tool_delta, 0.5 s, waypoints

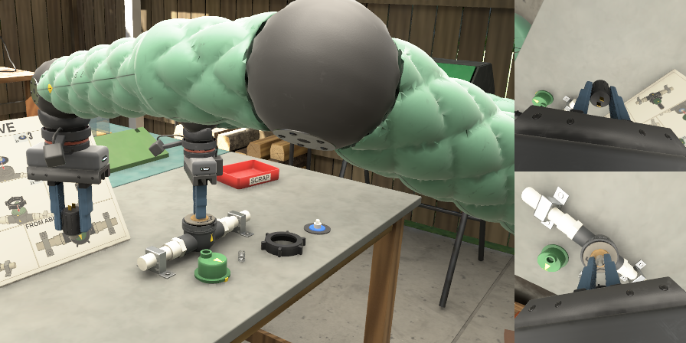R -105 424 1074, 0 100 0, -28 0 96, 15. L -276 344 805, 0 100 0, -99 0 11, 30. Camera 511, 1 30 95, 100 -3 0

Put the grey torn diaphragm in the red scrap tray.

R458571480500500510485 L499499499500500500486
